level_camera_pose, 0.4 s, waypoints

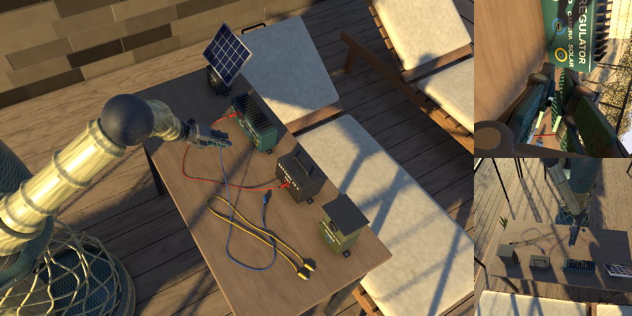R -44 1157 927, 76 59 27, 63 -77 -9, 9. Base. Camera 1277, 1 81 59, 100 -1 0
R489789482576559527563423491009 B500500500

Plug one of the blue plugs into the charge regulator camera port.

R487799497595530512530405504000
